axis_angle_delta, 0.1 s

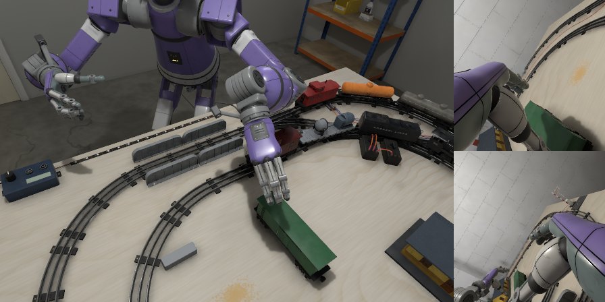R 529 -37 238, -4 100 4, 100 5 -5, 96, tips 15 -12 123, 21 106 124, 4 106 125, -13 107 122. L 623 417 153, 19 40 -90, -92 -23 -30, 96, tips 15 12 123, 21 -106 124, 4 -106 125, -13 -107 122. Camera 1046 378 642, -71 -10 -70, -20 98 7

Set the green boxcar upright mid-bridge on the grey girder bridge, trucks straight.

right position: 0.0 0.0 0.0
left position: 0.0 0.1 -2.6; rotation: 0.13 0.66 -0.74 21.1; thumb: 0.0 0.0 0.0; index: 0.0 0.0 0.0; middle: 0.0 0.0 0.0; ring: 0.0 0.0 0.0
